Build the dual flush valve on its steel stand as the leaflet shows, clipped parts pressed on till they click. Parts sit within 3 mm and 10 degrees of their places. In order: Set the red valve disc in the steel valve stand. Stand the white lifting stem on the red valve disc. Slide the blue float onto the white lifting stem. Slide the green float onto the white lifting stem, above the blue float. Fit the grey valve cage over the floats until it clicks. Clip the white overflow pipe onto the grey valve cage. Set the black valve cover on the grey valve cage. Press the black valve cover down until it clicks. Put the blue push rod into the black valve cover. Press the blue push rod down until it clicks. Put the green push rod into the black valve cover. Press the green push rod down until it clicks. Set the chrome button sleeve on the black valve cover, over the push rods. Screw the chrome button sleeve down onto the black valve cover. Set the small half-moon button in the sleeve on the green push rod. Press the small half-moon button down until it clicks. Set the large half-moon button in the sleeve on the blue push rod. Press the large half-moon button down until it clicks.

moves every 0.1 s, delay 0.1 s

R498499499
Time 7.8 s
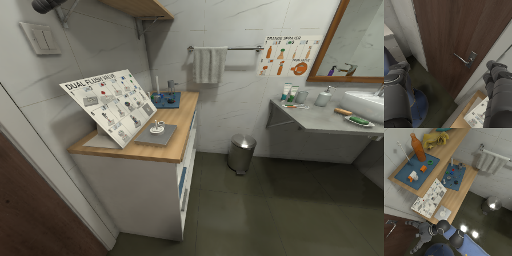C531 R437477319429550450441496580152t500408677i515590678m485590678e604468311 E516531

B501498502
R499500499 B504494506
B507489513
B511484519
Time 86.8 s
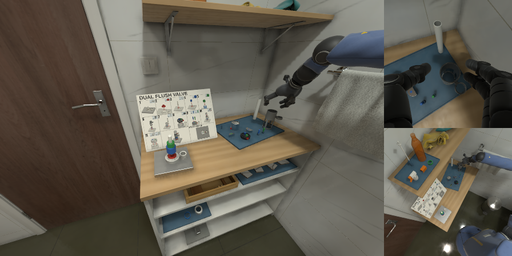C531 R628569437507577564599500489070t500453676i515545678m485545678e662496281 E516531

hold
hold
hold
hold
R499507499
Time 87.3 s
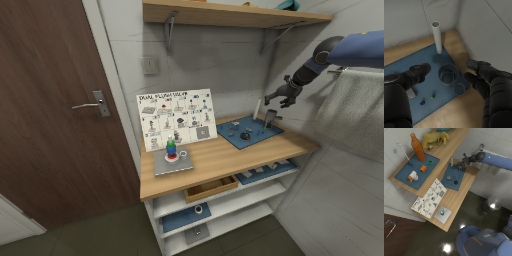C531 R628569437507577564599500489070t500453676i515545678m485545678e662496281 E516531

R500515500
R501519500
R501517500
R500515499
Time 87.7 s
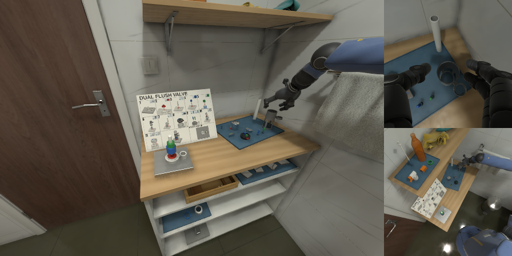C531 R628576437507577564599500489070t500453676i515545678m485545678e664499282 E516531

R499513499
R499510499
R499509500
R499509500
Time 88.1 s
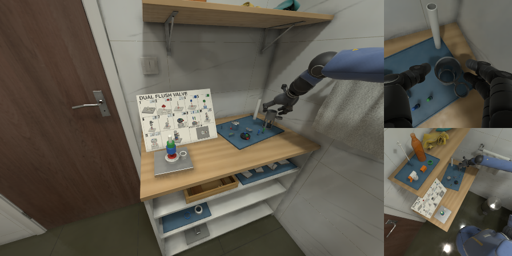C531 R629582437507577564599500489070t500453676i515545678m485545678e665502283 E516531

R498508499e502505501
Re501503500
R498499499
hold
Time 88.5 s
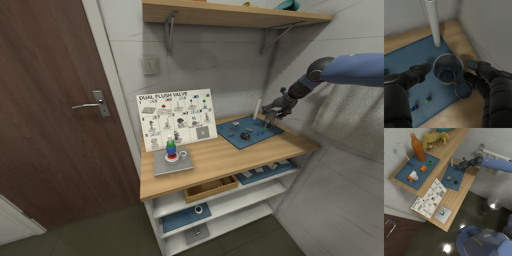C531 R629584437507577564599500489070t500453676i515545678m485545678e665503283 E516531

hold
Rt500504500i500496500m500496500
Rt500505500i500495500m500495500
R499498499m500495500
Rt500505500i500495500m500495500
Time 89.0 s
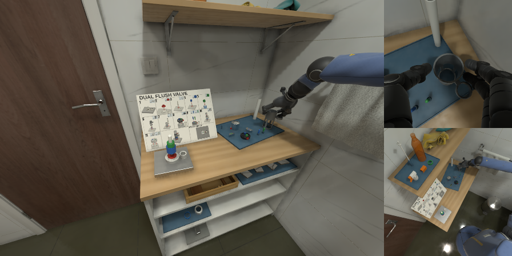C531 R628585437507577564599500489063t500457676i515542678m485542678e665503283 E516531

Rt500505500i500495500m500495500
Ri500495500m500495500
Rt500505500i500495500m500495500
Rt500499500i500495500m500499500
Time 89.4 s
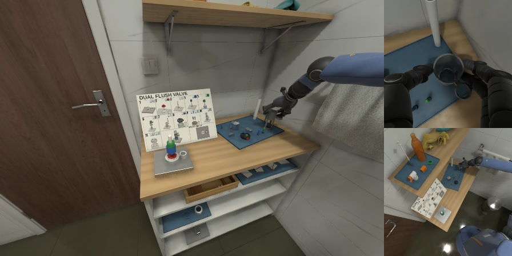C531 R629584437507577564599500489053t500461676i515537678m485537678e665503283 E516531

Rt500504499i500496499m500496499
Rt500517496i500488497m500487497
Rt500529491i500480494m500478494
Rt500532489i500477493m500476493
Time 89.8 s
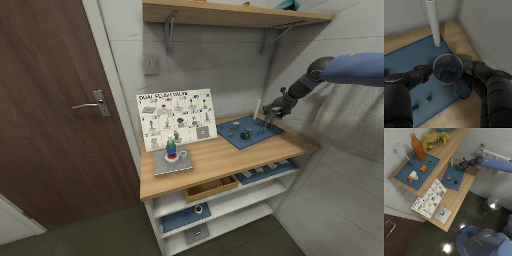C531 R629585437507577564599500489050t500463676i515535678m485536678e665503283 E516531

Rt500532489i500476493m500475493
hold
hold
R498486499
R495475498500499500500
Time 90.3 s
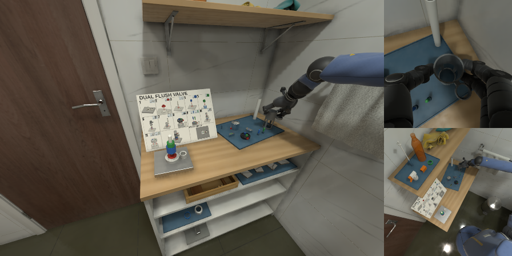C531 R629584437507577564599500489049t500464676i515535678m485536678e665502283 E516531

R482471493500498500500
R469474487500497500500e495486497
R459476484500496500500e493485498
R455477483500496500500e493486499
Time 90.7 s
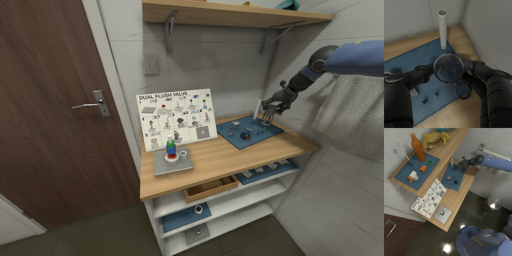C531 R619573434505577564600500492049t500464676i515535678m485536678e662496281 E516531

R453479482500496500500e492488500
R453479482499495500500e491487501
R453479482499495500500e490487502
R453478482499495501500e490486502
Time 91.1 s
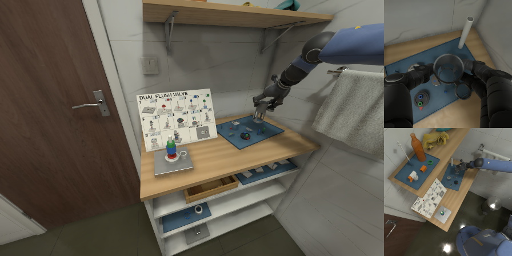C531 R600565426501577564600500499049t500464676i515535678m485536678e658489281 E516531

R453478482499495501500
R453478482499495500500
R453481481499494500500
R454481480500493500500
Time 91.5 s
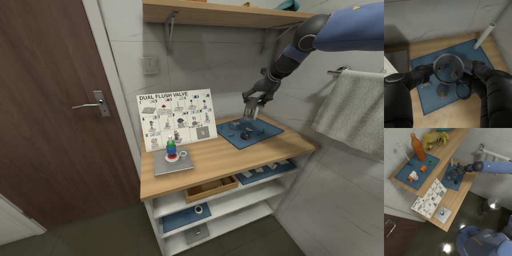C531 R580556419496577564600500506049t500464676i515535678m485536678e653482282 E516531

R454483478500490500500e493490498
R454485477500488500500e495492497
R454487476500487500500e498496498
R454489475500486500500e499498499
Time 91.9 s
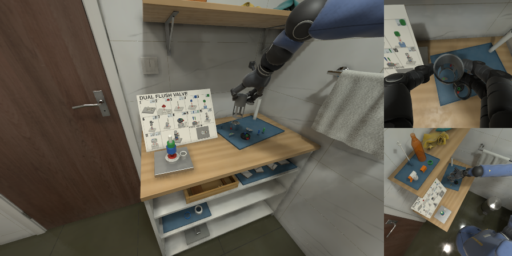C531 R560550409487577563598500521049t500464676i515535678m485536678e649477281 E516531

R454489475500485500500e499498499
R454489475500485500500e498498500
R454489475500485500500e497497502
R454488475500485500500e496497503
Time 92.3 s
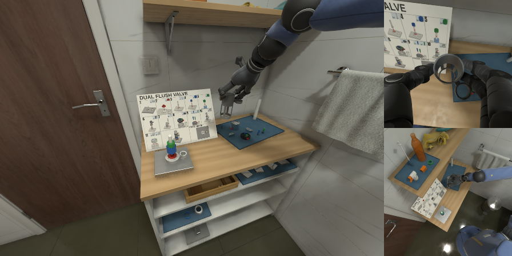C531 R540546399475577559591499541049t500464676i515535678m485536678e647474281 E516531

R454488475500485500500e494497504
R454489475501485500500e493497505
R454491475501486500500e492497507
R454494474500486500500e492499509
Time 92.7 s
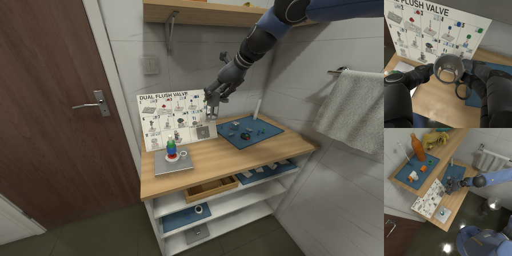C531 R520541388464576553581497559049t500464676i515535678m485536678e642471283 E516531

R454498472499485500500e492501510
R455501472499485501500e492503511
R456502472499485501500e492503513
R456503471499485501500e491504515
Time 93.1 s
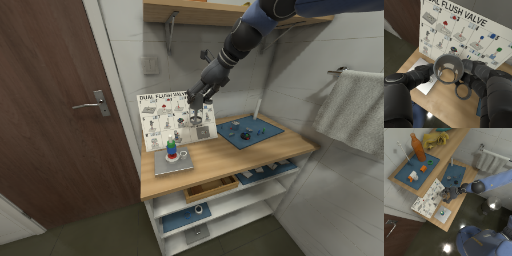C531 R501541376453577544567498575049t500464676i515535678m485536678e637470288 E516531

R457503472499486501500e489504516
R459505474499487501500e489505516
R466506478500488501500e491505515
R475510484500491501500
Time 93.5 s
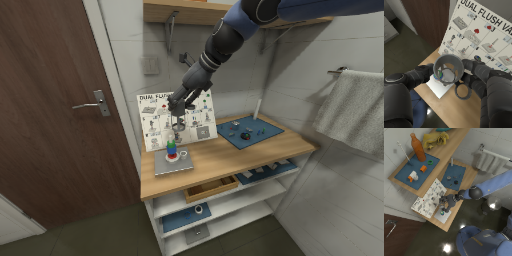C531 R483543365445577533551499586049t500464676i515535678m485536678e631470294 E516531

R486514491
R494519496499498501500
R498519499
R499517499
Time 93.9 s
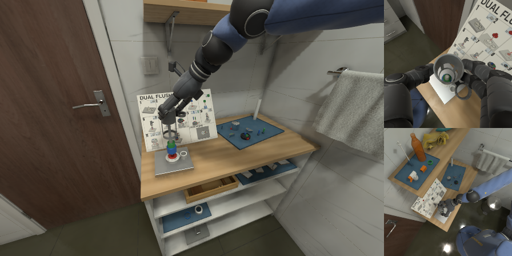C531 R478551361443577529545500589049t500464676i515535678m485536678e630474299 E516531

R498509499
R498502499
R499499499
hold
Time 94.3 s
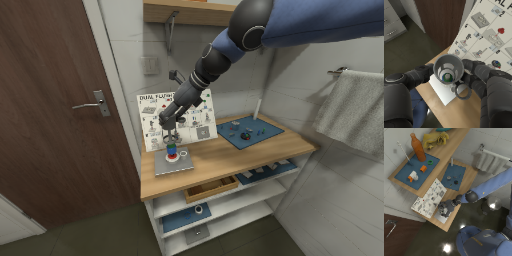C531 R478554361442576529545500589049t500464676i515535678m485536678e630475300 E516531

hold
hold
R498502500500499498500
R498506501499498496500
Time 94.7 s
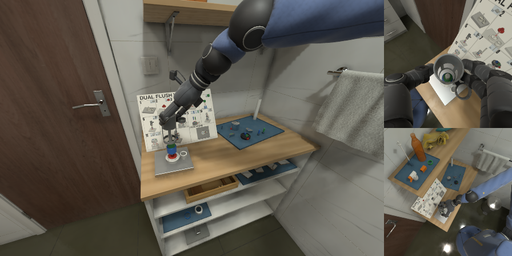C531 R478555361443577529544500590049t500464676i515535678m485536678e630475301 E516531

R498513501499498497500
R499519500e499507507
R500521500
R499521499
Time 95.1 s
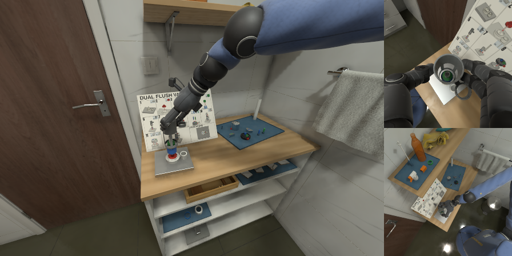C531 R478562362445579527543499590049t500464676i515535678m485536678e628477303 E516531

R499522499
R499522499
R499519499
R499516499
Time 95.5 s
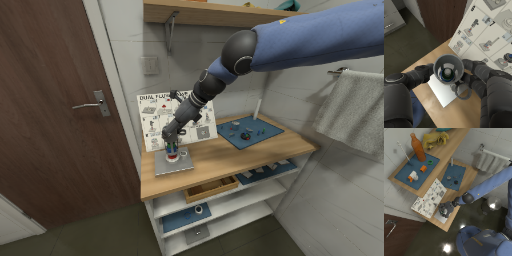C531 R478572362444579527543499590049t500464676i515535678m485536678e629482308 E516531

R499509500
hold
hold
hold
R498500499
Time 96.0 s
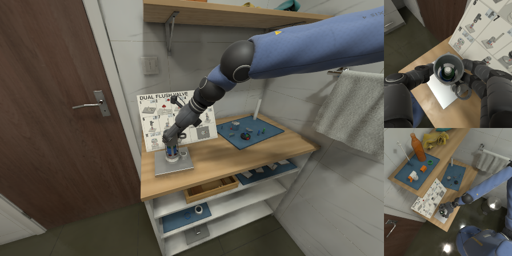C531 R478575362444579527543499590049t500464676i515535678m485536678e628483309 E516531

R498502499
R498503499500501499500
R499503499
R499503499
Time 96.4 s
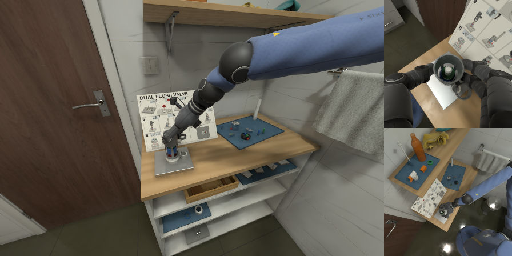C531 R478576362445579527543499590049t500464676i515535678m485536678e628483309 E516531

R499502500
R498501500
R498502499
hold
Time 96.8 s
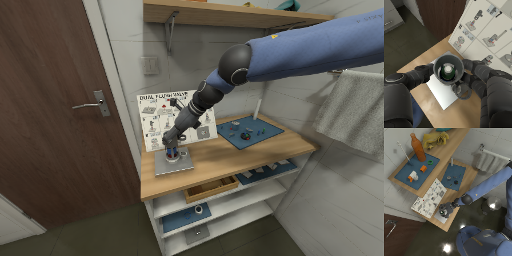C531 R478577362445579527543499590049t500464676i515535678m485536678e627484310 E516531

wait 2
R499500499
R499502499
R499504500
R498506500
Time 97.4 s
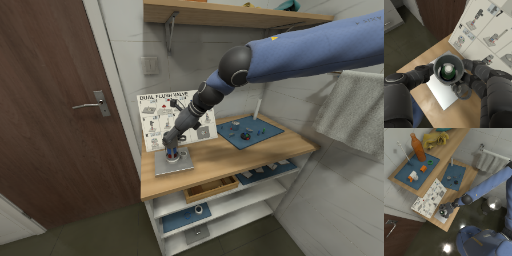C531 R478578362445579527544499590049t500464676i515535678m485536678e628485310 E516531

R498508499
R498510500
R498512500
R498511500
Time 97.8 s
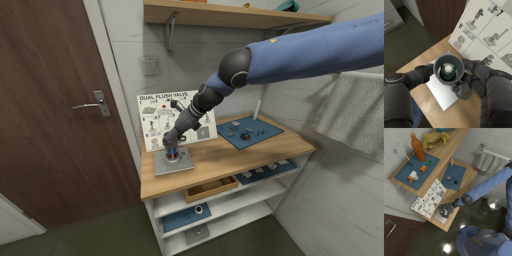C531 R478578362445579528544499590048t500464676i515535677m485536678e628486311 E516531

R498511500
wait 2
R498505500t500516496i500487497m500487497
R498499500t500501500i500499500m500499500
R498499500t500499500i500501500m500501500
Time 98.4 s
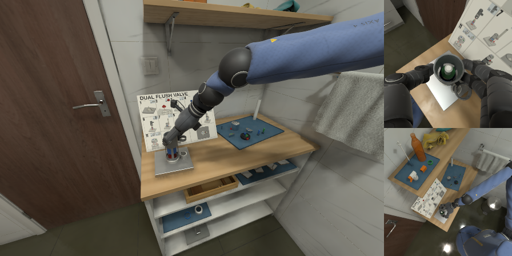C531 R478578362445579527544499590050t500463676i515535678m485536678e628485311 E516531

Rt500498500i500503500m500503500
Rt500497500i500504500m500504500
Rt500494500i500507500m500507500
R498499499t500493500
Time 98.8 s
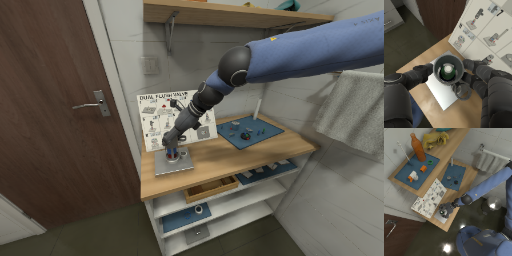C531 R478578362445579527543499590058t500459676i515539678m485540678e628485311 E516531

Rt500495500
hold
hold
Rt500500501
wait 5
R499500499
hold
hold
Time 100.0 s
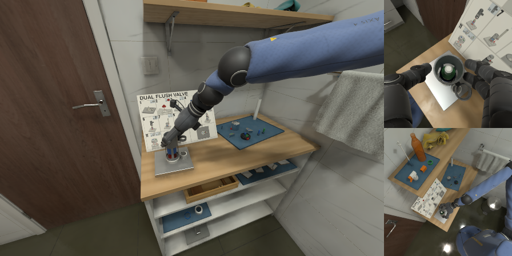C531 R478578362445579527543499590066t500454677i515543678m485544678e628485311 E516531

hold
R498488500
R499475500
R502468501e505487485
R506469504500502500500e507488484
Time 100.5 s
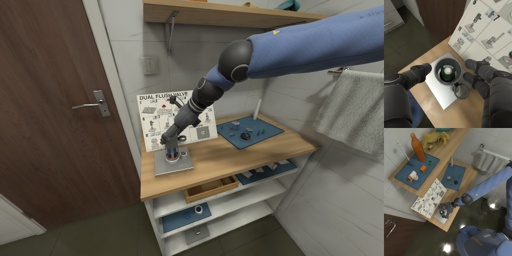C531 R478571362445579527544499590066t500454677i515543678m485544678e628481307 E516531

R517474513501506501500e513493483
R528481523502510501500
R536486528502513501500
R538488529502514501500
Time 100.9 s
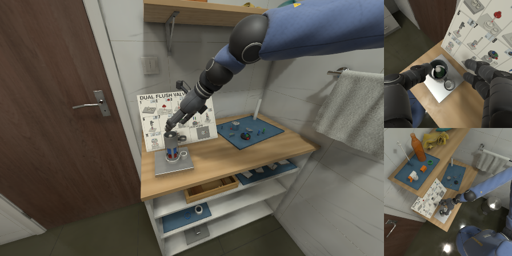C531 R488561370447578534553498585067t500454677i515543678m485544678e635479300 E516531

R538488529503514500500
R538487530503513500500e515499483
R539488530503513500500e514499484
R539488530502514501500e513501487
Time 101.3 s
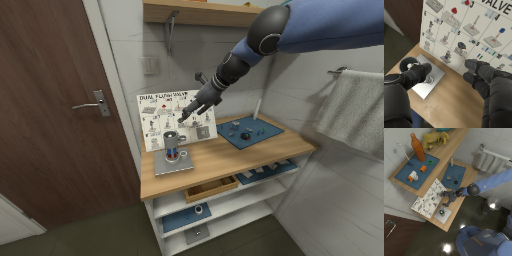C531 R505556383454576547569497573067t500454677i515543678m485544678e642479292 E516531

R539492530502514501500
R540495531502513500500
R540499530502511500500
R540502530502511501500e514510494
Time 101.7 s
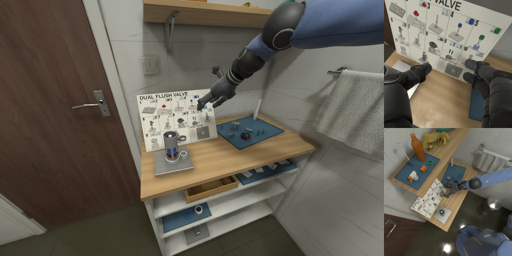C531 R523553397463574556581496558067t500454677i515543678m485544678e647481289 E516531

R540504530502511501500e513511495
R540503530502511501500e512511496
R541504529502511501500
R541503530502511501500
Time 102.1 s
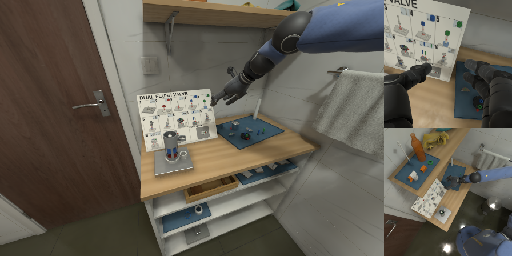C531 R542555410470572563589497545067t500454677i515543678m485544678e652485287 E516531

R540504530502510501500
R540503530502510501500e507510500
R540503529502511501500
R540503529502511501500
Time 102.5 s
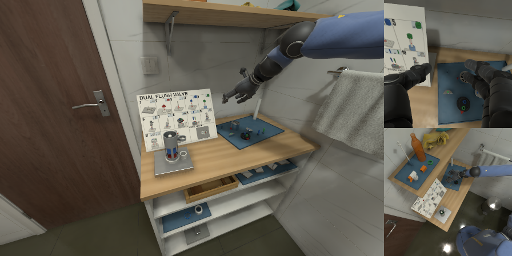C531 R560557423479570568595499531067t500454677i515543678m485544678e654489287 E516531

R540504530502511500500
R540504530503511500500
R539503530503511500500e501509506
R540503530502511500500e499507507
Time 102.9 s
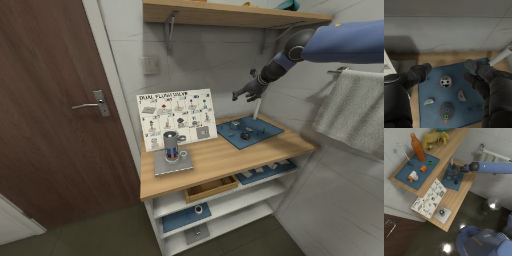C531 R579559436489568573599500516067t500454677i515543678m485544678e655493289 E516531

R540503530502511500500e498508510
R540504530503512500500e498510511
R540502530503514500500e495509513
R540500529503515500500e491507516
